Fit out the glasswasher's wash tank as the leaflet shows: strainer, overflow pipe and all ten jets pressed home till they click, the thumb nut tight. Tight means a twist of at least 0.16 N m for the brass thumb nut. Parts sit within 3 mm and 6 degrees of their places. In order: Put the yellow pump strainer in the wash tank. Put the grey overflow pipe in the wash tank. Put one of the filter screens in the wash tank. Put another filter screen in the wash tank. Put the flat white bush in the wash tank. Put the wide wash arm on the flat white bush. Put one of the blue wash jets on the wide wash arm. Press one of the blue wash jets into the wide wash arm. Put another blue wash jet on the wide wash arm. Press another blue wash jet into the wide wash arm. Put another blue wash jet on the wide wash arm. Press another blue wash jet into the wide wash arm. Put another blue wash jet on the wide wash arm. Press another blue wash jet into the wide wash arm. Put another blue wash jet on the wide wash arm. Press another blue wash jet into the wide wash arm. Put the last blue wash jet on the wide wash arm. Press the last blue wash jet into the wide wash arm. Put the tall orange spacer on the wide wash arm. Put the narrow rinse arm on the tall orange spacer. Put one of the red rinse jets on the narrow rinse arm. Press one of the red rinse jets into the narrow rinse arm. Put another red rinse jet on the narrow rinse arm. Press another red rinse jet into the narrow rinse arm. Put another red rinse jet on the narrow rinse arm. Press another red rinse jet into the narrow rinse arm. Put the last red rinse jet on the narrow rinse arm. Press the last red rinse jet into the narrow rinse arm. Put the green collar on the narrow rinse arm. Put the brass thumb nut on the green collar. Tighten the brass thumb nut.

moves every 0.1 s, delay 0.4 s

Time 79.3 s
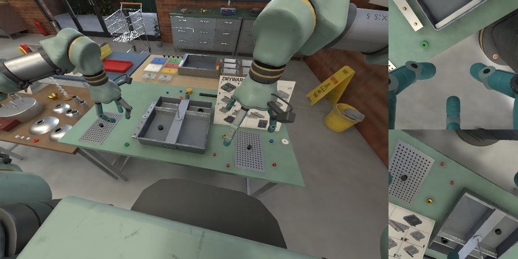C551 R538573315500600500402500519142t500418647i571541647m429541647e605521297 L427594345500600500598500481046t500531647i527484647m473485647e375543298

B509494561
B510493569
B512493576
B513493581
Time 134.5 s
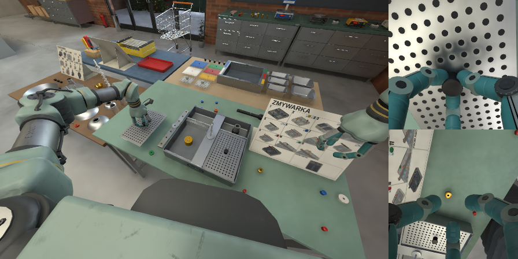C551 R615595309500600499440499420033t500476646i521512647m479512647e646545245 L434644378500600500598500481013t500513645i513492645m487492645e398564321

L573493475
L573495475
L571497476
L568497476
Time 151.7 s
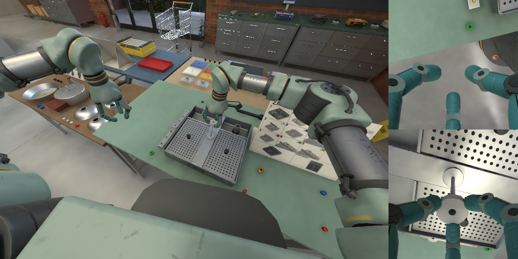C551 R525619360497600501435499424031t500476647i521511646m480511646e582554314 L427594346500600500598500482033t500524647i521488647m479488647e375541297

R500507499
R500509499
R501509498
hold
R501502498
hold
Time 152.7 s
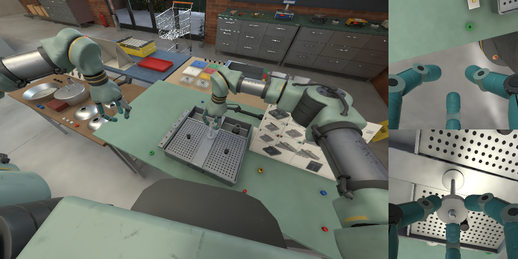C551 R525623360497600501435499424031t500476647i521511646m480511646e582556314 L427594346500600500598500482033t500524647i521488647m479488647e375541297

R501538499
R501541498
R501538498
R501531498
R501524498
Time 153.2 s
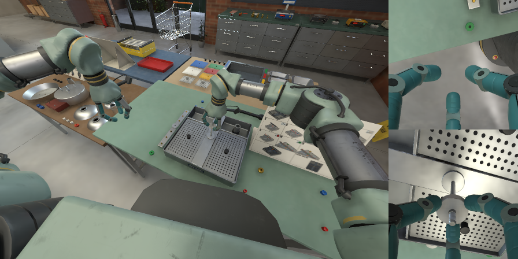C551 R525630360497600501435499424031t500476647i521511646m480511646e581561314 L427594346500600500598500482033t500524647i521488647m479488647e375541298

R501516499
R501511498
R501506499
hold
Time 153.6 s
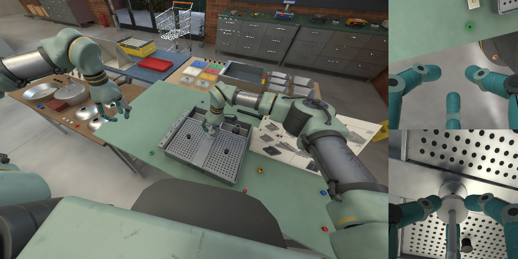C551 R525640360497600501435499424031t500476647i521511646m480511646e580568313 L427594346500600500598500482033t500524647i521488647m479488647e375541297

hold
hold
hold
Rt500506498i494495498m505495498
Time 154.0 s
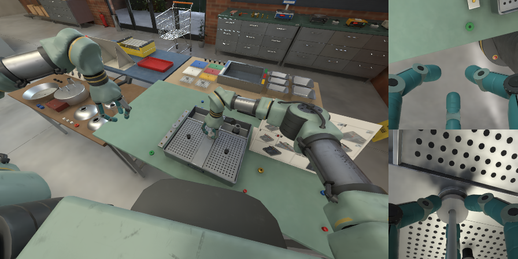C551 R525644360497600501435499424031t500476646i521511646m480511646e579570313 L427594346500600500598500482033t500524647i521488647m479488647e375541297

Rt500499500i499500500m501500500
Rt500498500i501501500m499501500
Rt500497500i502501500m498501500
Rt500497500i503501500m497501500
Rt500494500i506503500m493503500
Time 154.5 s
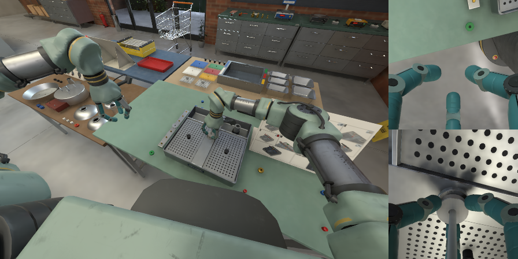C551 R525644360497600501435499424032t500475647i521512647m480512647e579570313 L427594346500600500598500482033t500524647i521488647m479488647e375541298

Rm494503500
Rt500497500m496503500
hold
hold
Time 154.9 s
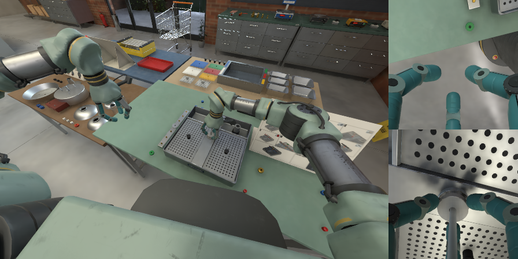C551 R525644360497600501435499424040t500471647i524514647m476513647e579570313 L427594346500600500598500482033t500524647i521488647m479488647e375541297

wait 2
R501488498 L504502502500495500500t500508500i506496500m493496500
R501477498 L507506505500488501500t500516500i514492500m486492500
R502459497 L512512510500479501500t500518500i516491500m484491500
R504445497 L516517513500472501500
R507433495 L520521517501465501500
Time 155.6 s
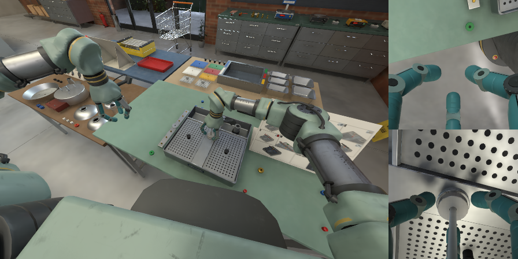C551 R525644360497600501435499424048t500468647i528516647m472516647e579570313 L427594346500600500598500482033t500524647i522488647m479488647e375541298

R511428493 L522523519501461502500
R524435485 L523525520500459502500
R538447476 L523526520500458502500
R553462468 L524526520500458501500
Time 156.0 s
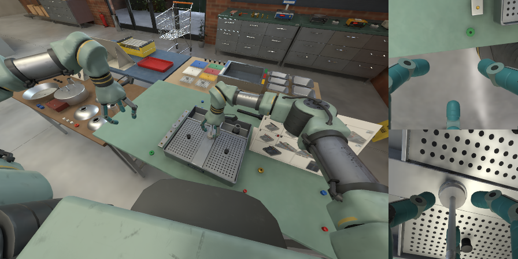C551 R526630360497600502434499424048t500468647i528516647m472516647e582561313 L431599350499600500600501507070t500543647i537479647m463479647e379543302

R562473463499500499500 L524526520500458501500
R567481460 L524525520500458501500
R568483459 L523526521499457501500
R568485459 L523526521499457501500
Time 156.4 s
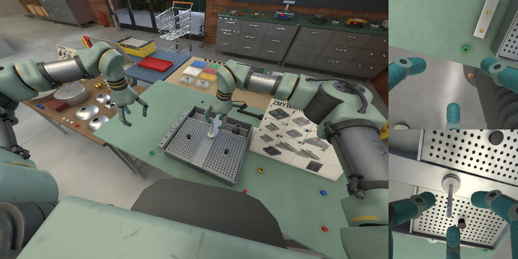C551 R533614356497600502435499424048t500468647i528516647m472516647e593549310 L437606355498600499590503543071t500544647i538478647m462478647e386546311

R568484460 L523526521499457501500
R568485459499500499500 L523526521499458501500
R568485459 L523526521500458501500
R568485459 L523526521499458500500
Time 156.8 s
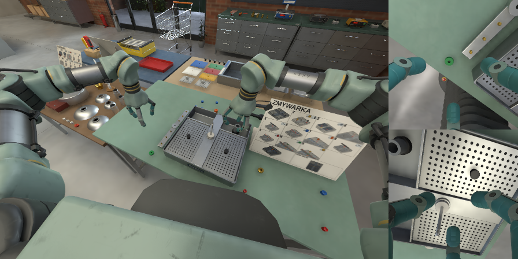C551 R552608345497600502435499424048t500468647i528516647m472516647e612545298 L443614362497600497563504578071t500544647i538478647m462478647e393552318

R568485459 L523526520499458500500
R568484459499500499500 L522526520499458500500
R567484459 L522526521499458500500
R565485461 L522526521500458500500
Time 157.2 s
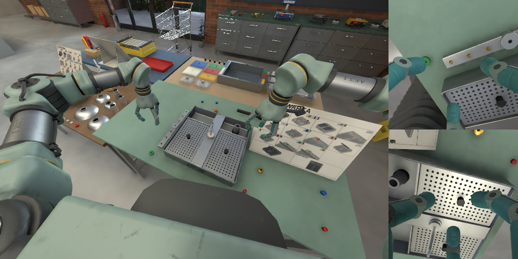C551 R573603333498600501435500424048t500468647i528516647m472516647e628542282 L450623369498600494523506597072t500544647i538478647m462478647e401559323

R562486463 L522526521499457500500
R555487467500500499500 L522526520499457499500
R546489471 L521526521499458499500
R535491478 L520526520500459499500
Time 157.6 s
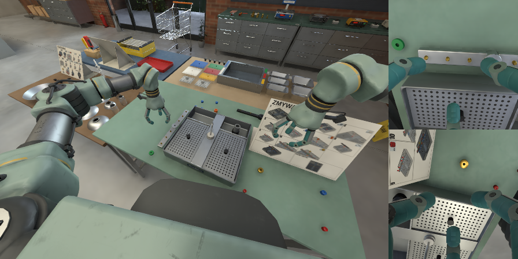C551 R593599321498600501435500424048t500468647i528516647m472516647e639540263 L456631376501600493479508598072t500544647i538478647m462478647e409566328

R524493484 L519525519500461499500
R514495490499500499500 L517524516500465499500
L514521514500471499500
L510518510500478499500
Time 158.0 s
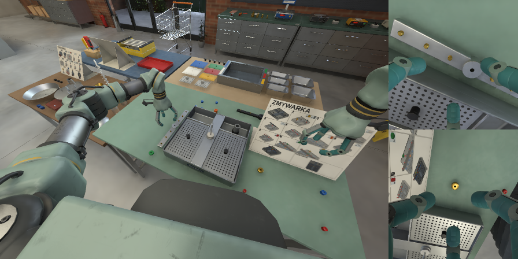C551 R611595311499600501435500424048t500468647i528516647m472516647e644541248 L464640383506600493435509576072t500544647i538478647m462478647e419573331

L506514507500485499500
R499499499 L503509503
L501504500501496500500
hold
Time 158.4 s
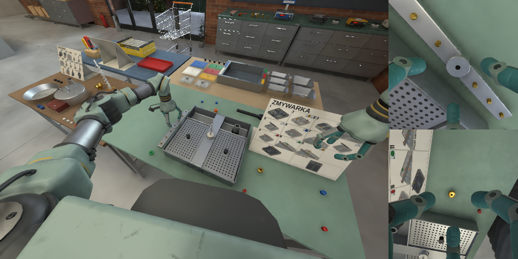C551 R615594309499600500435500424048t500468647i528516647m472516647e645541244 L469647388509599495414510550072t500544647i538478647m462478647e427578332

hold
L499499499
L499499499500500500500
hold
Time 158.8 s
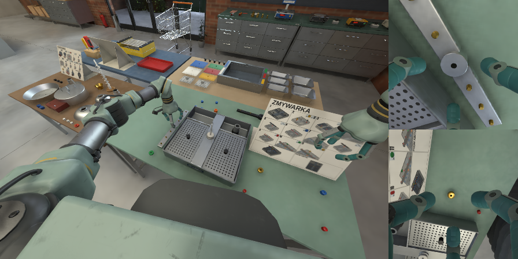C551 R615594309500600500435500424048t500468647i528516647m472516647e645541244 L470650389509599495410510543072t500544647i538478647m462478647e429580331

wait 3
R498498499
R497498499
hold
R497498499
R498498499
hold
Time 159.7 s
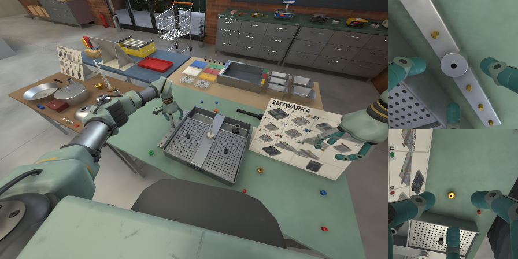C551 R615594309500600500434500424048t500468647i528516647m472516647e645541245 L470650389509599496410510543072t500544647i538478647m462478647e429580332

hold
L500503497
L501509495500501499500
L501518495
L501524496
L500524497
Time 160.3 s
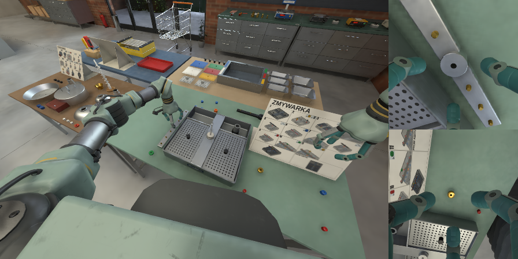C551 R615594309500600500435500424048t500468647i528516647m472516647e645541245 L470650389509599496410510543072t500544647i538478647m462478647e429580331

L499521498
L499516498
L499512498t500495500i496502500m504502500
L499507499i495503500m505503500
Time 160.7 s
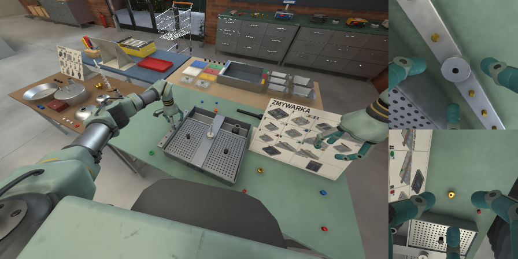C551 R615594309500600500435500424048t500468647i528516647m472516647e645541245 L471655388510599495411511544072t500544647i538478647m462478647e430584331

L499505498t500494500
Lt500494500i495503500m500501500
Lt500494499i495503499
Lt500494499i495503499
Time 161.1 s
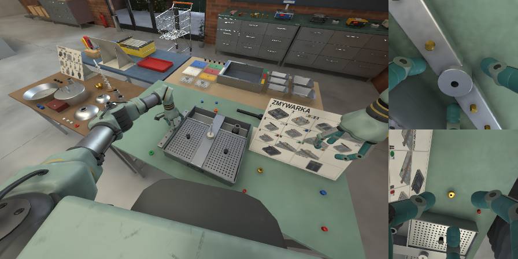C551 R615594309500600500435500424048t500468647i528516647m472516647e645541245 L471661388510599495411511544066t500540647i536479647m464479647e432586330

Lt500494500i495504500
Lt500501500
Lt500501500i496504500
L499499499i494504499
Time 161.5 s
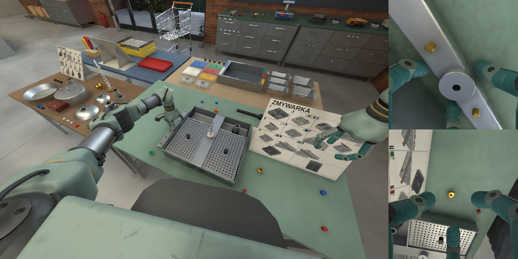C551 R615594309500600500435500424048t500468647i528516647m472516647e645541245 L471662388510599495411511544059t500534647i532481647m465480647e432586330

Lt500496499i496503498m504502499
Lt500489497i489507495m513507496
Lt500483494i483512492m520511493
Lt500482494i482514492m519511493
Lt500481493i485514493m513511495
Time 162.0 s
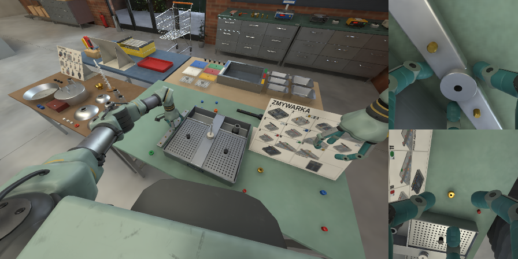C551 R615594309500600500435500424048t500468647i528516647m472516647e645541245 L471662388510599495411511544055t500534647i527483647m465480647e432586330

Lt500480493i489514494m506511497
Lt500482494i487512493m509510496
L499497499
L499488498
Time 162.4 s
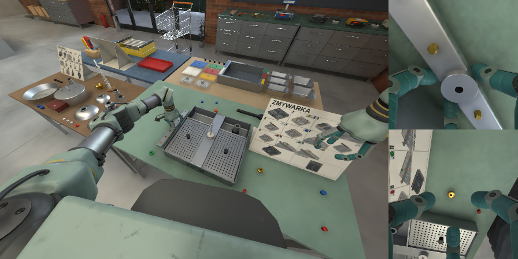C551 R615594309500600500435500424048t500468647i528516647m472516647e645541245 L471662388510599495411511544040t500532646i519484644m479484643e432586330

L499477498500501500500i491512495
L501460497500502500500
L503445496500504500500
L509435492500509500500i491512494
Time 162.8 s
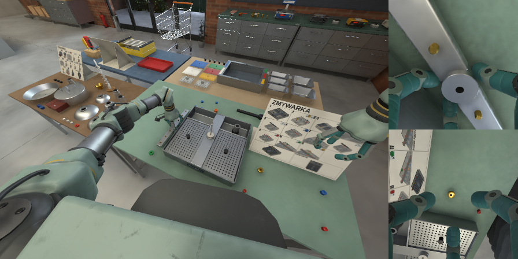C551 R615594309500600500435500424048t500468647i528516647m472516647e645541245 L471662388510599495411511544037t500532646i515484643m481484643e432586330

L515432487500514500500
L525438480500523500500e500469508
L533446475501530501500
L539453471501535501500
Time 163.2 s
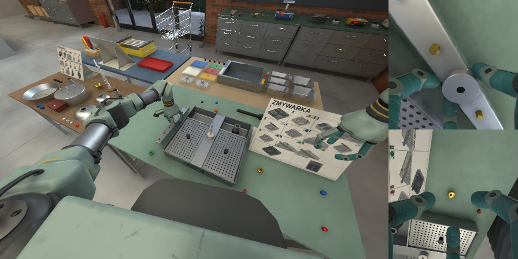C551 R615594309500600500435500424048t500468647i528516647m472516647e645541245 L472646387509599495413510549037t500532646i515485644m481484643e428579331

L542457469501538501500
L542458468501538501500
L542459468501539501500
L542458468501539501500
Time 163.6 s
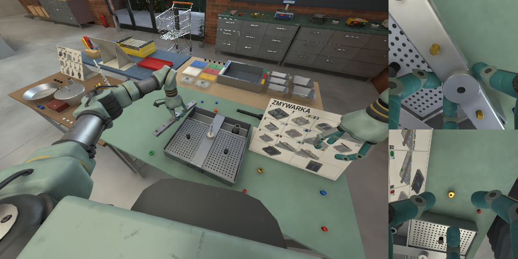C551 R615594309500600500435500424048t500468647i528516647m472516647e645541245 L480632382507600494428509569036t500532646i515485643m481484643e427570334

L542459468501539500500
L543462467500539500500
L544466467501540500500
L544472467501540500500
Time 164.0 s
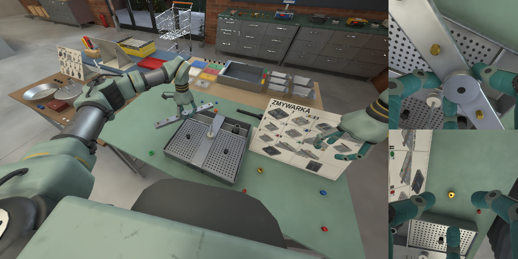C551 R615594309500600500435500424048t500468647i528516647m472516647e645541245 L495618371503600493465508594036t500532646i514485643m481484643e433562336

L543478468501539500500
L538483471501535500500
L533486475501530500500
L524489480501523499500
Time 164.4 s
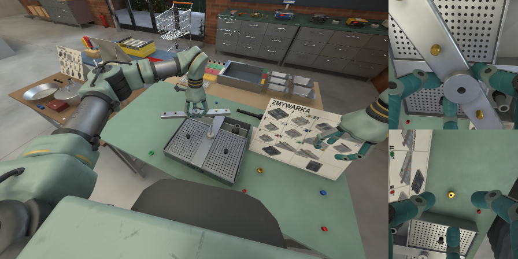C551 R615594309500600500435500424048t500468647i528516647m472516647e645541245 L507609363500600493501507600036t500532646i514485643m481484643e442553338

L517492485500517499500
L509494491
hold
hold
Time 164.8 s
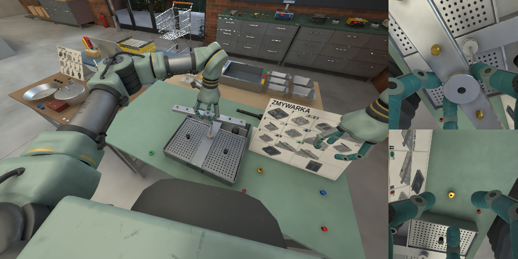C551 R614594309500600500435500424048t500468647i528516647m472516647e644541245 L518605355498600494535506594036t500532646i514485643m481484643e451548338

hold
hold
L501504503502500499500
L502511508
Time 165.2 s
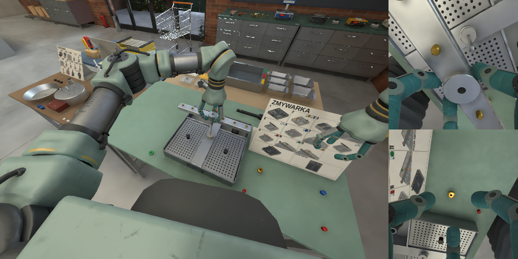C551 R614594309500600500435500424048t500468647i528516647m472516647e645541245 L521604353498600494543506590036t500532646i514485643m481484643e453547338

L504522511503500498500
L503529512503500498500
L503530510503500498500
L501527508503500498500e505524500
L501520504
L500515501
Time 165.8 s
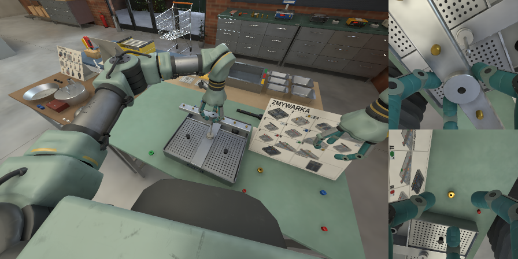C551 R614594309500600500435500424048t500468647i528516647m472516647e645541245 L522609356499600496543504590036t500532646i514485643m481484643e454550338

L499510499
L499506499
hold
hold
